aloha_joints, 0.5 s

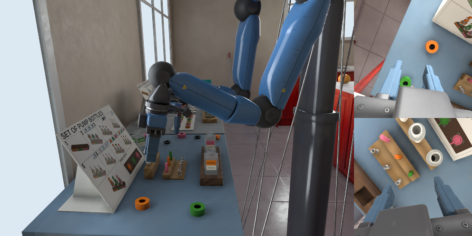R joints 2 -1 113 14 -103 -46, 451 -178 151, 15 22 -96, 74 -67 -4, 74. L joints 0 15 104 0 -107 0, 553 216 210, 21 0 -98, 0 -100 0, 40. Torso joints 831. Base. Camera 584 927 499, -15 -95 -26, -98 17 -5
[0.002, 0.267, 1.817, 0.003, -1.872, 0.001, 0.43, 0.036, -0.022, 1.977, 0.236, -1.804, -0.796, 0.79, 0.831, 0.000, 0.000, 0.000]

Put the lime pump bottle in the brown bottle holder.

[0.002, 0.267, 1.816, 0.003, -1.873, 0.001, 0.43, 0.247, 0.203, 1.688, 0.168, -1.743, -0.769, 0.79, 0.831, 0.000, 0.000, 0.000]
